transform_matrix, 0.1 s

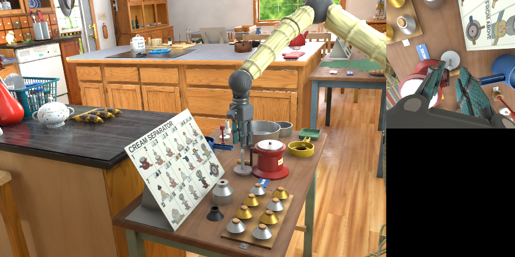R 684 -2 146, -1 -1 -100, 88 -48 0, 34. Base. Camera 206 1205 668, 47 -82 -34, -88 -48 -7
matrix: 0.477 0.879 -0.009 0.684 0.879 -0.477 -0.008 -0.002 -0.011 -0.004 -1.000 0.146; gripper: 0.034
base: 0.000 0.000 0.000

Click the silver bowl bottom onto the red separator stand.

matrix: 0.464 0.886 -0.003 0.684 0.886 -0.464 -0.009 0.001 -0.010 0.002 -1.000 0.133
